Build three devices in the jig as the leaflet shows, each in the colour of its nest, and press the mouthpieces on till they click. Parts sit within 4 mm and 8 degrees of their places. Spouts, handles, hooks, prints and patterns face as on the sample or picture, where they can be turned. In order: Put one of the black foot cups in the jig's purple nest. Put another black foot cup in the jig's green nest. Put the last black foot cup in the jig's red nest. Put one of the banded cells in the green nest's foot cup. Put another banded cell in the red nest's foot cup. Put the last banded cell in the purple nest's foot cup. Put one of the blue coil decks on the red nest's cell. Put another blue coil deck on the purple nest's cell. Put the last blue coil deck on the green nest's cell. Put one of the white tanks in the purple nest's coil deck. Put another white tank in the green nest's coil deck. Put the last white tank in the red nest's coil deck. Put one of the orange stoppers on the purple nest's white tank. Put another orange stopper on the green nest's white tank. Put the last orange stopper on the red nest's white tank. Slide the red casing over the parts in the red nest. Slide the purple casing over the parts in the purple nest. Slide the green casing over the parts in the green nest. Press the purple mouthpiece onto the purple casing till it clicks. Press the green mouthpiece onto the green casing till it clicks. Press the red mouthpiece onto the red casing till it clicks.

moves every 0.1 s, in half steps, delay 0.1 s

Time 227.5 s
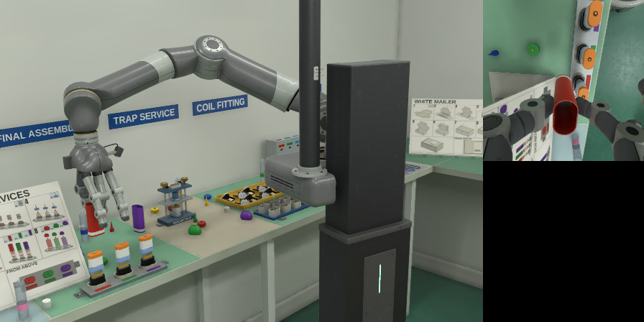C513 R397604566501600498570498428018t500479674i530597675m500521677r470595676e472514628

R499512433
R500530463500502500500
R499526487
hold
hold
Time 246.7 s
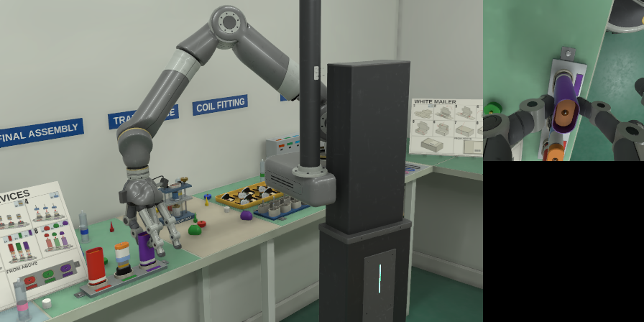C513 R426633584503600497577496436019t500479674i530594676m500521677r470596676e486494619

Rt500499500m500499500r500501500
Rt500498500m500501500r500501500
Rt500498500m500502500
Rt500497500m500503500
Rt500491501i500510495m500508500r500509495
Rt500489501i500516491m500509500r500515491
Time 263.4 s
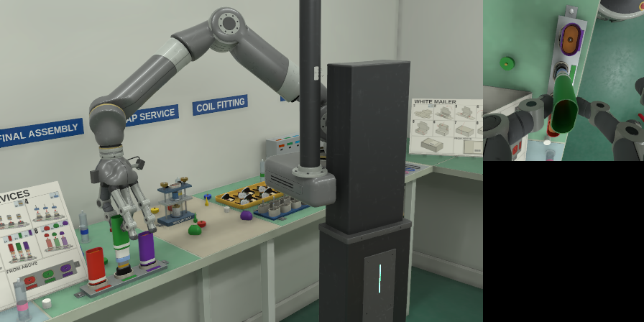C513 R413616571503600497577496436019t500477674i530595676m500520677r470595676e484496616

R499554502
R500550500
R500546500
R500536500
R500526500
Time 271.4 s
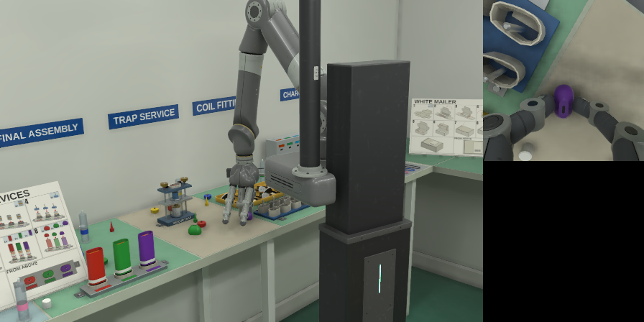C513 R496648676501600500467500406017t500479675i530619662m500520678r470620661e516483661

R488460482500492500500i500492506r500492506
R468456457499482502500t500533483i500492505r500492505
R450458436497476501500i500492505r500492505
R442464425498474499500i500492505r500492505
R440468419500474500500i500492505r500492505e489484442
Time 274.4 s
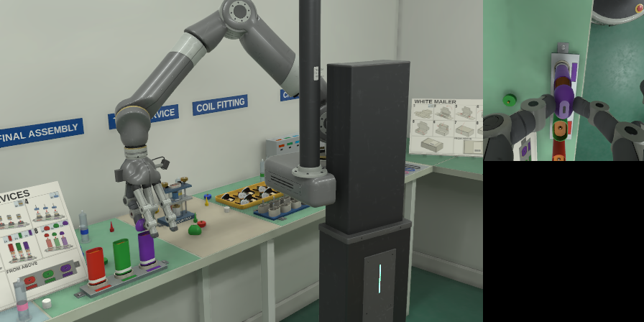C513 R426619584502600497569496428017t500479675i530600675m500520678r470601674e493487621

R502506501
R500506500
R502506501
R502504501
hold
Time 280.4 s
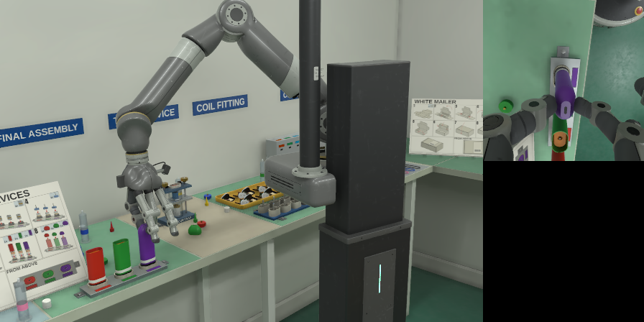C513 R426623584503600497569495428017t500481674i530594676m500521677r470594677e490489622

R502514501
R502518501
R502522501
R502526501
R502528501
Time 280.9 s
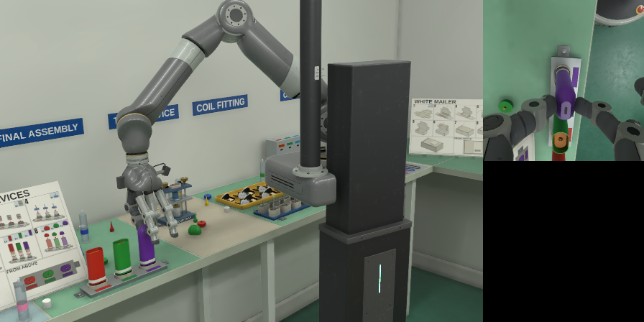C513 R426623584503600497569496428017t500481674i530594676m500521677r470594677e490490622

R502532501
hold
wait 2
R504516502
R504504502
R502502501
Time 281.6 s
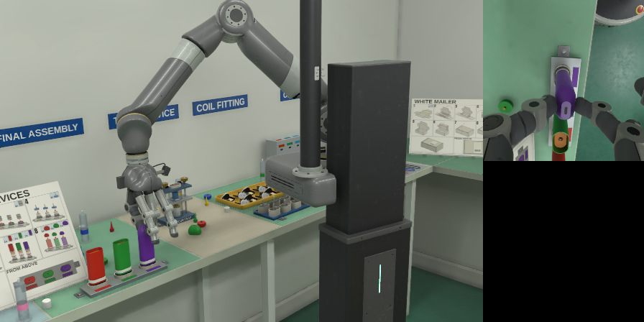C513 R426623584503600497569495428017t500481674i530594676m500521677r470594677e490490622

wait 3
Rt500517493m500472488
Rt500501500m500499500
Rt500499500m500501500
Rt500497500m500502500
Rt500496500m500502500
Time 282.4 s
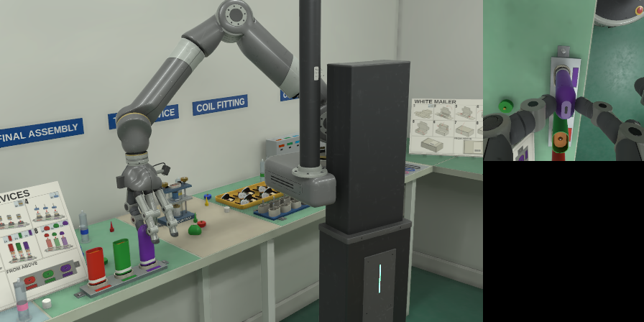C513 R426623584503600497569495428022t500479674i530594676m500524677r470594677e490490622

Rt500491500i500509496m500506500r500509496
Rt500489501i500516491m500508500r500519490
Ri500521488m500505500r500520489
Rt500495501i500519487r500516489
Ri500515490r500511492
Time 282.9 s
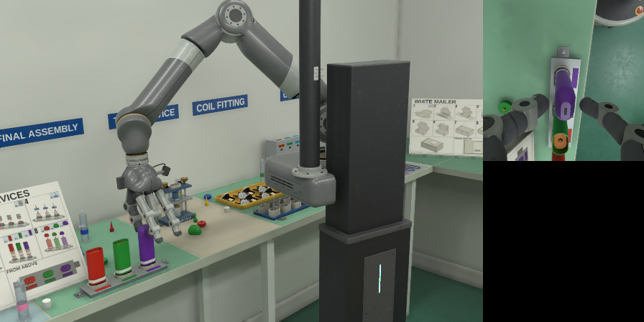C513 R426624584503600497569495428039t500469675i530611667m500531678r470613667e490490622

Rr500505496
Ri500505496
Ri500502498r500505496
Rr500505495
R500486500i500504496r500505496
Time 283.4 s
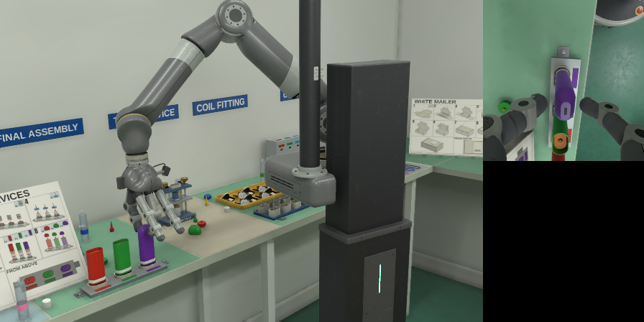C513 R426624584503600497569495428040t500467676i530621660m500531678r470621661e490490622

R500464500r500505496
R508454516500504500500
R522462546500512500500r500501498e543464511
R532484574502520501500r500501499e544466518
R539508589502524501500r500502498e536474528
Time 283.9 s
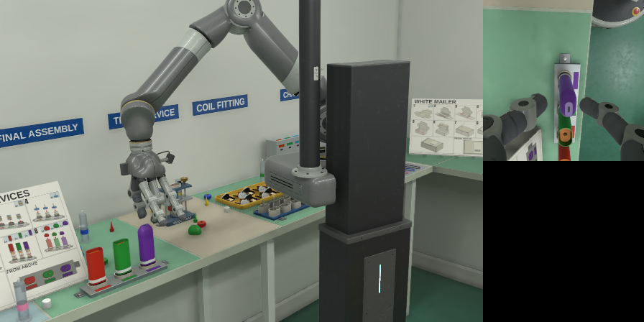C513 R429615591503600497565496424040t500467676i530622660m500531678r470622659e496484623

R541524595502524501500r500504496
R541530595502524501500
R544532594502526501500
R544536594502526501500r500504496
R541538595502524501500
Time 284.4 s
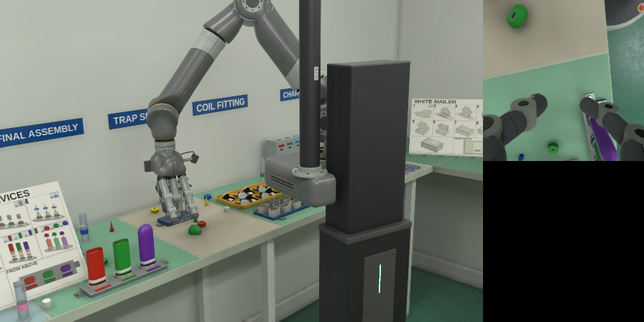C513 R441622617501600498545498411040t500467676i530622660m500531678r470622660e504479631

R539538594502524501500
R539540589502524501500
R539544585503524499500
R534548570503522499500
R522550548502516501500
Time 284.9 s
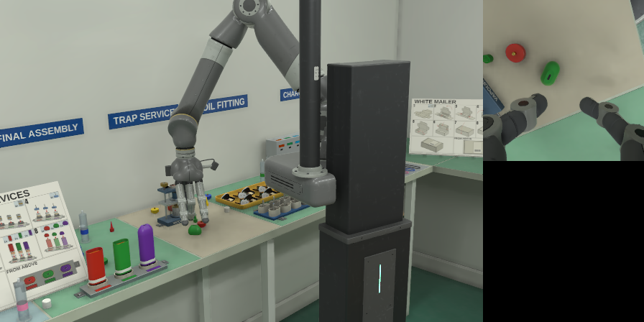C513 R452634641501600499523499403040t500467676i530622660m500531678r470622660e505481641

R512538524502508501500
R505516509
R500502500
hold
hold
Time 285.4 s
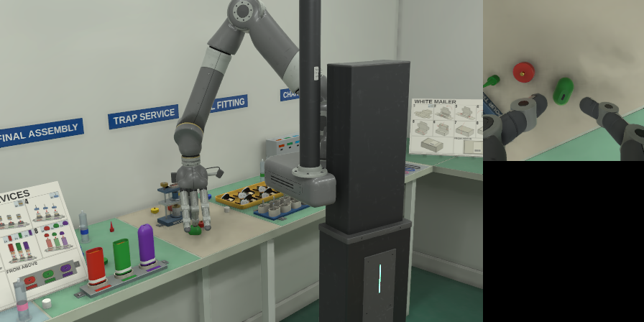C513 R454640646500600500517500402040t500467676i530622660m500531678r470622660e501484644

R500516500500502500500
R500532500500504500500
R500538500
R500530500
R500516500
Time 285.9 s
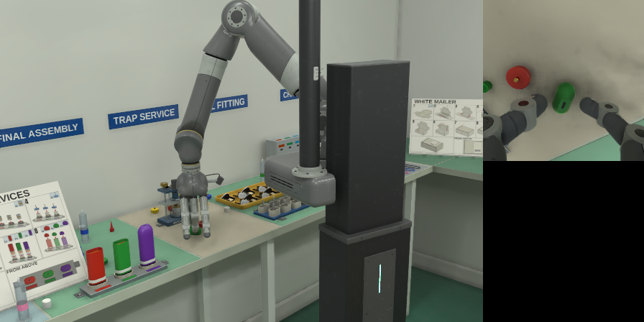C513 R454647646500600500516500401040t500467676i530622660m500531678r470622660e496489645

hold
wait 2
Rt500508500i500503497m500493500r500503497
Rt500501500m500498500
Rt500504499i500501499m500494499r500501499
Rt500504500i500504497m500496500r500503497
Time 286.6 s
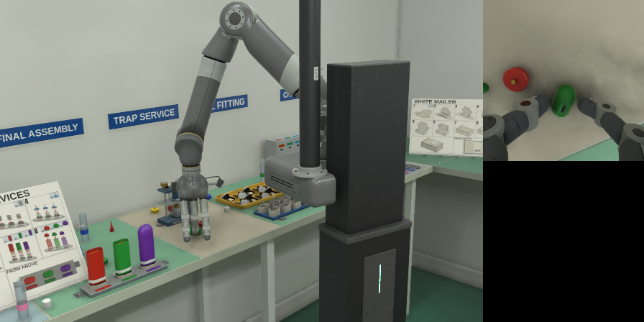C513 R454648646500600500516500401033t500471676i530621660m500527678r470621660e496489645

hold
Rm500497501
Rt500501501m500500501
Rt500503499i500499501m500496499r500503497
Rt500507498i500494505m500490497r500499500
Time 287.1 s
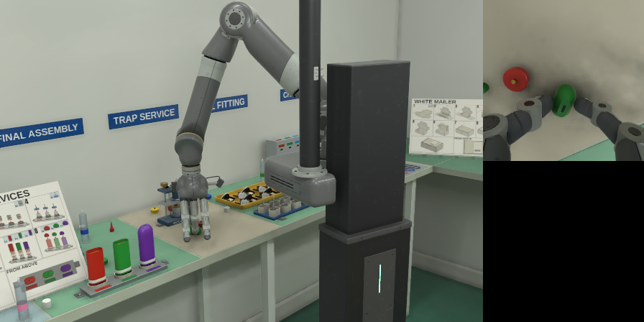C513 R454648646500600500516500401026t500474676i530624657m500523678r470620661e496489645

Rt500509497i500493506m500486495r500496503
Ri500492506r500494505
Rt500508498i500492506r500495503
Ri500492506m500489497r500497502
Ri500492505r500497502
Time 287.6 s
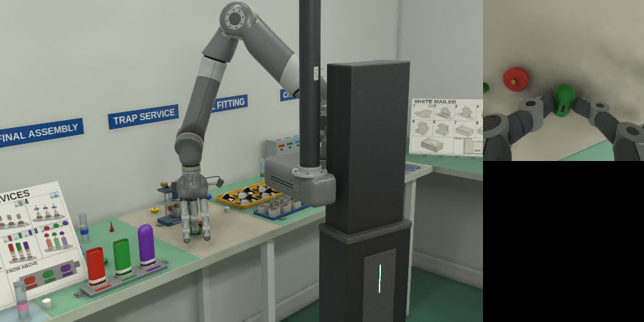C513 R454648646500600500516500401020t500477675i530614665m500520677r470611668e496489645

Ri500492505r500493504
Rt500516494i500493504m500476490r500497502
Rt500527488i500493504m500461479
Rt500533483i500493504m500453471r500498501
Ri500493503
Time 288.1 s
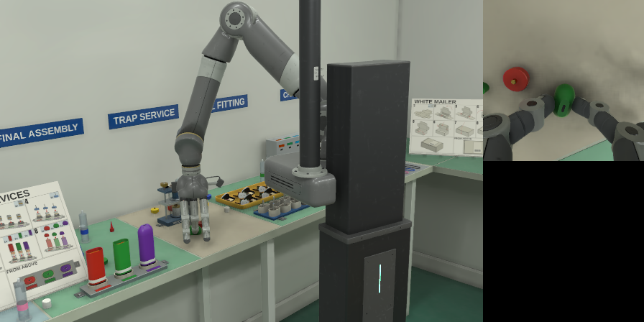C513 R454648646500600500516500401018t500478675i530604671m500519677r470607671e496489645

R500490500t500533483i500494503m500452470r500497502e504492491
R498470499500498500500i500495502r500496502
R488450487500492500500
R472436469500486500500
R456428454500480500500r500497501
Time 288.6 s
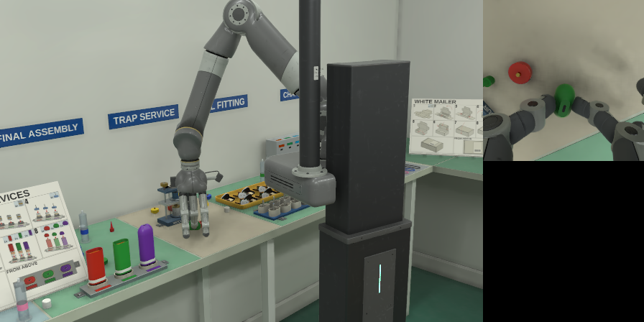C513 R452640644500600500520500402017t500479675i530595676m500519677r470601674e501484642

R445428443498478499500
R441432437498478499500r500497501
R440434436498478499500r500496501
R439438432501478498500
R440444426500478500500
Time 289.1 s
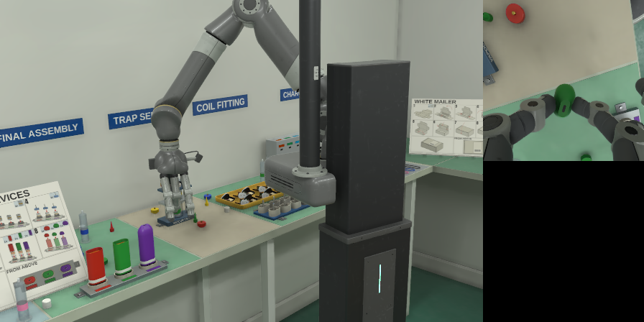C513 R436621628500600499540499408017t500479675i530595676m500519677r470596676e504480635

R442452420498478499500
R446460415498476499500
R452470407498476499500e473516465
R456480402498478499500
R460492397500478500500
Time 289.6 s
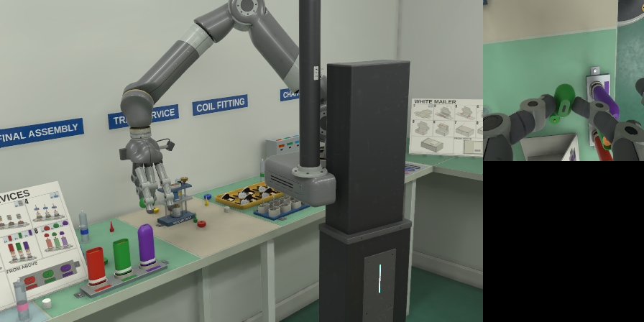C513 R423610607502600499557498418017t500479675i530595676m500519677r470594676e499483629

R467504396500478500500
R472514394497478501500
R474522399497478501500
R480530416499480502500
R485540442499484502500
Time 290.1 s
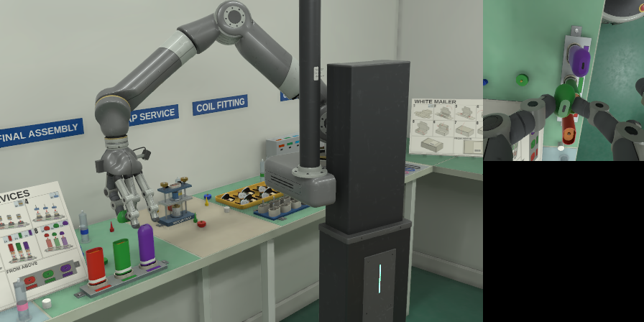C513 R413613576503600498575497434017t500479675i530595676m500519677r470594676e486494616

R493534469
R497516490498498499500
hold
R501498503499500502500
hold
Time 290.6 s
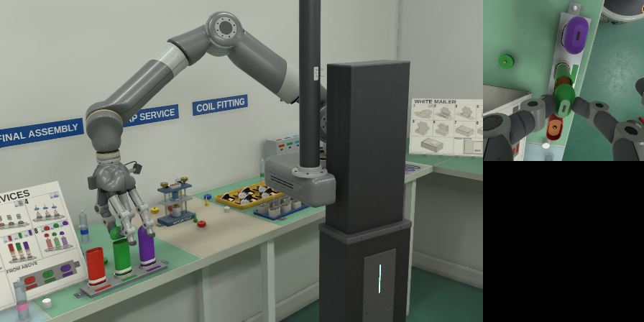C513 R412618570503600498578497438017t500479675i530595676m500519677r470594676e483498614

hold
R502500505498492499500
R505504509496484498500
R506506507498488499500
R503506503
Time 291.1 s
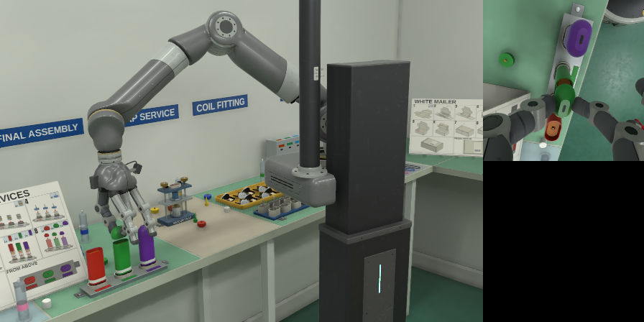C513 R412619571503600497582496443017t500479675i530595676m500519677r470594676e483498616

R501506498
R500506500
R500504500
hold
hold
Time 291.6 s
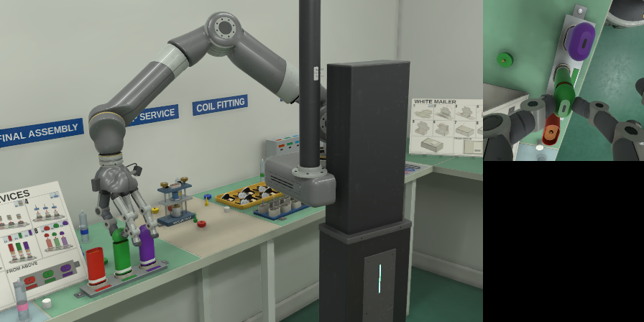C513 R413620571503600497583496444017t500479675i530595676m500519677r470594676e482498616

hold
R500502500
R500504500
R500506500
R499506502
R502506501
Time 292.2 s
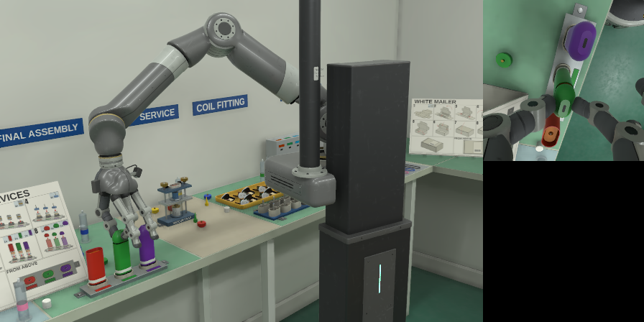C513 R412621571503600497583496444017t500479675i530595676m500519677r470594676e482499616

R502506501
R500508500
R500510500
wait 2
R501512503
R501518503
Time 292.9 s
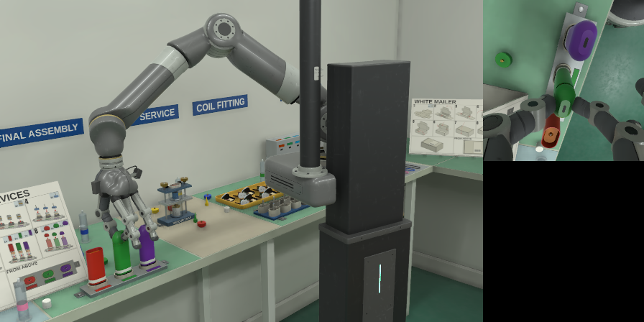C513 R412622571503600497583496444017t500479675i530595676m500519677r470594676e481499616

R502522501
R502524501
R502528501
R501532503
R501532503
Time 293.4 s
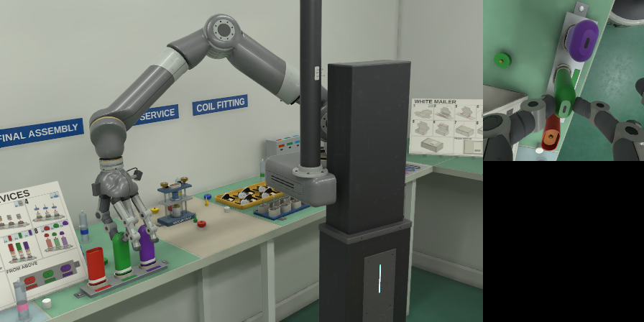C513 R412623571502600497583496444017t500480674i530595676m500520677r470594676e481500616

R502534501
R502536501
hold
hold
R501538503
R501540503
R504540502
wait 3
R504544502
R504546502
R504548502
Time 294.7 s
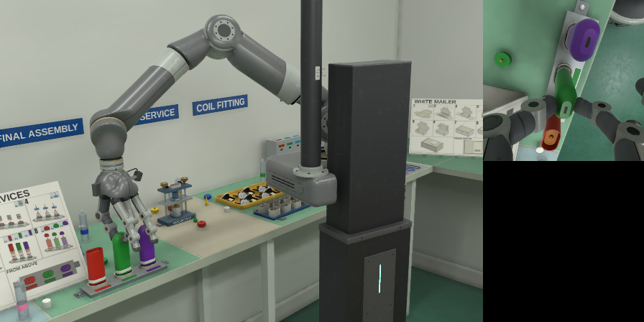C513 R412623571502600497583497444017t500481673i530595676m500521676r470594676e480500616

hold
R504546502
hold
hold
R504524502
R504506502
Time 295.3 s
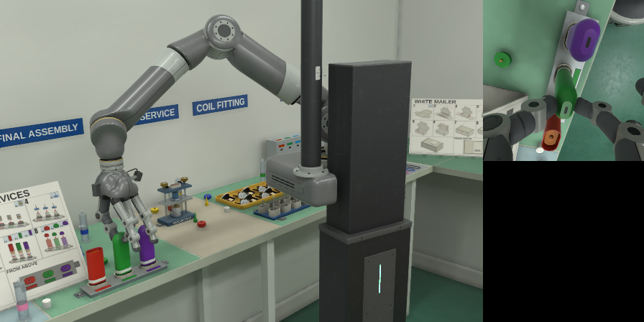C513 R412623571502600497583496444017t500481673i530595676m500521676r470594676e480500616

R504502502
hold
R502504501
hold
hold
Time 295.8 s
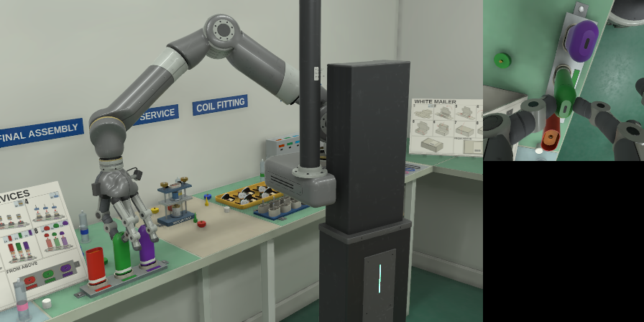C513 R412623571503600497583496444017t500480674i530595676m500520676r470594676e481500616

R502500501
R502498501
R500494500
R500492500
hold
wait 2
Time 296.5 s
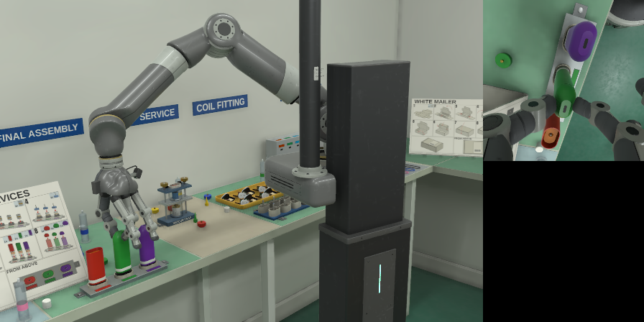C513 R412622571503600497583496444016t500480674i530595676m500520677r470594676e481499616

hold
R500504500
R500508500
R500510500
R502510501
R502514501
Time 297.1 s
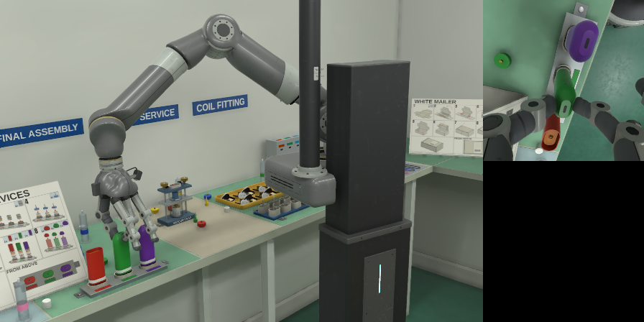C513 R412623571503600497583496444017t500480674i530595676m500520677r470594676e481500616

R502518501
R502522501
R502524501
hold
hold
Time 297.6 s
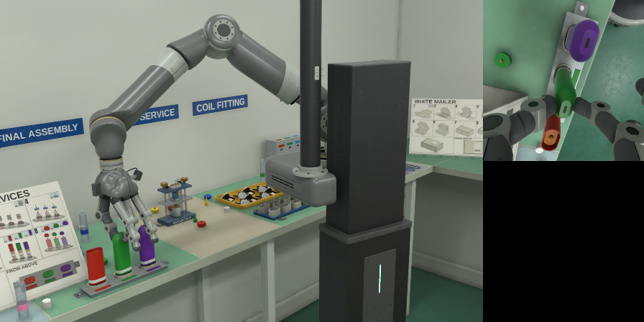C513 R412623571502600497583496444017t500480674i530595676m500520676r470594676e481500616

R502512501
R502502501
R502502501
R502502501
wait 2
Rt500516494m500473489
Rt500500499m500499500
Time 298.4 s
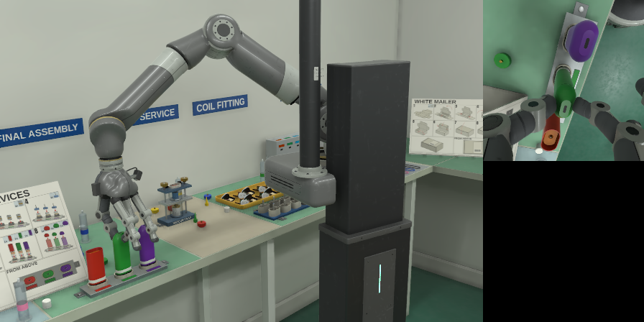C513 R412623571503600497583496444017t500480674i530595676m500520677r470594676e481500616

Rt500499500m500501500
Rt500498500m500502500
Rt500497500m500503500
Rt500493500i500508496m500505500r500509496
Rt500491501i500519490m500507500r500516492
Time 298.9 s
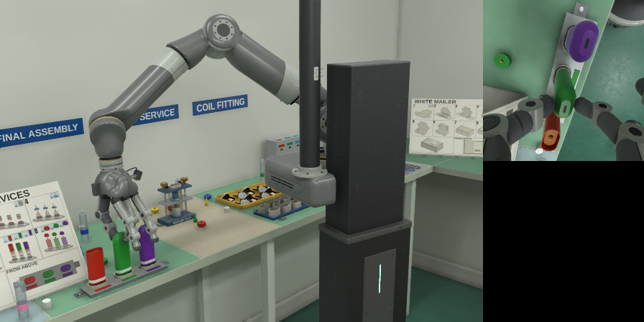C513 R412623571503600497583496444024t500476674i530595676m500524677r470595676e481500616

Ri500520488r500521488
Rt500496501i500518488m500503501r500519488
Ri500512490r500514490
Ri500509493r500509493
Rr500504496
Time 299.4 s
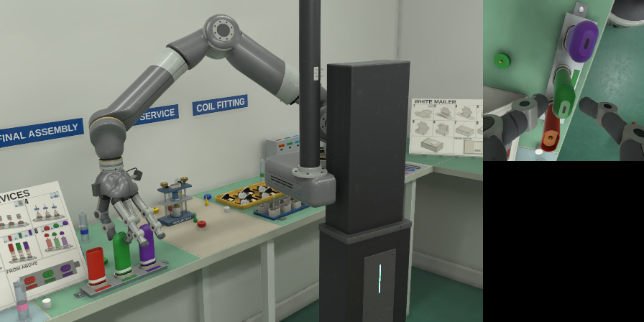C513 R412623571503600497583496444037t500469675i530622659m500530678r470622660e481500616

Ri500503498
Rr500502498
R500486500r500503497
R500464500r500503497
R491446516r500505496e518478503
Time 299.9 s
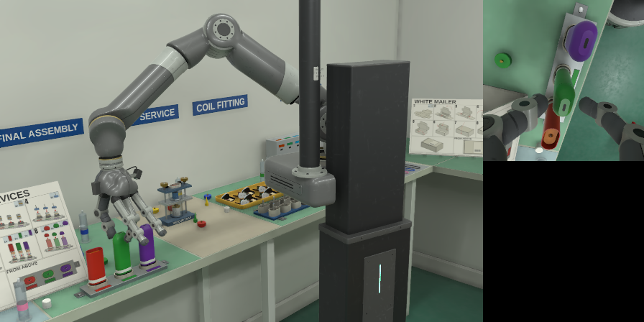C513 R412621571503600497583496444037t500469675i530625657m500530678r470621661e481499616

R474444541e512484513
R456456564e500498526
R447480582e489514532
R447494587501508498500
R454500585501520498500
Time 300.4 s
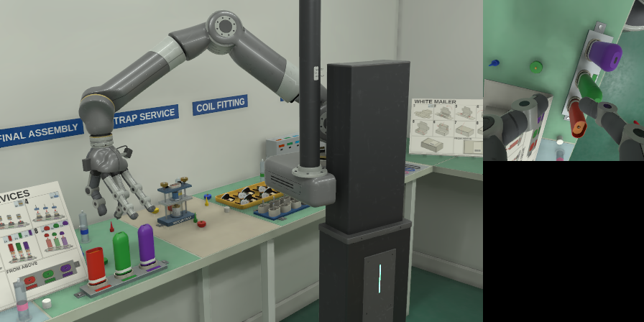C513 R401610589504600497581495442037t500469675i530625657m500530678r470623658e482499623

R467500581501530498500
R478500580503534499500
R482500581503536499500
R489500580501538498500
R494500584502538496500
